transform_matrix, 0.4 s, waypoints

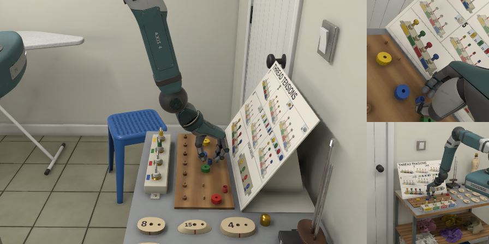R 625 -4 35, -1 0 -100, 100 -4 -1, 21, tips 15 29 124, 21 65 126, 4 65 125. Camera 329 -836 615, 22 86 -46, 97 -25 0
matrix: 0.037 0.999 -0.006 0.625 0.999 -0.037 0.002 -0.004 0.002 -0.006 -1.000 0.035; gripper: 0.021; thumb: 0.015 0.029 0.124; index: 0.021 0.065 0.126; middle: 0.004 0.065 0.125

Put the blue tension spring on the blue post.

matrix: 0.037 0.999 0.001 0.625 0.999 -0.037 -0.004 -0.004 -0.004 0.001 -1.000 0.026; gripper: 0.022; thumb: 0.015 0.028 0.124; index: 0.021 0.066 0.126; middle: 0.004 0.064 0.125
